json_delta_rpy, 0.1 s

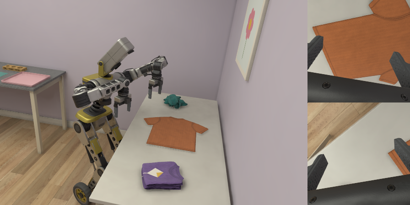R 317 -127 1001, 0 0 -100, 0 100 0, 110. L 377 145 1064, 0 0 -100, 0 100 0, 110. Base. Camera 1249 -1209 1735, -49 76 -41, 82 57 8

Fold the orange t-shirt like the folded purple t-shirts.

{"base": {"forward": 7.0, "left": 0.1, "turn_left": 3.2}}
